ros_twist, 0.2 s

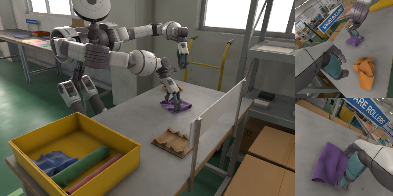R 769 62 871, 1 -1 -100, 88 -47 2, 113, tips 22 -14 150, 29 122 154, 6 117 154. L 636 378 1024, -1 0 -100, -77 64 0, 30, tips 22 -33 153, 30 -83 154, 6 -83 154. Base. Camera 1385 -961 1465, -56 71 -42, 78 62 1

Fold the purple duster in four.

right_twist: {linear: {x: -0.014, y: 0.007, z: 0.000}, angular: {x: 0.00, y: 0.00, z: 0.00}}
right_gripper: {position: 0.116}
right_thumb: {thumb_x: -0.005, thumb_y: 0.051, thumb_z: 0.014}
right_index: {index_x: -0.001, index_y: 0.007, index_z: -0.002}
right_middle: {middle_x: 0.001, middle_y: 0.008, middle_z: -0.001}
left_twist: {linear: {x: 0.000, y: 0.000, z: 0.000}, angular: {x: 0.00, y: 0.00, z: 0.00}}
left_gripper: {position: 0.030}
left_thumb: {thumb_x: 0.000, thumb_y: 0.000, thumb_z: 0.000}
left_index: {index_x: 0.000, index_y: 0.000, index_z: 0.000}
left_middle: {middle_x: 0.000, middle_y: 0.000, middle_z: 0.000}
cmd_vel: {linear: {x: 0.000, y: 0.000}, angular: {z: 0.00}}
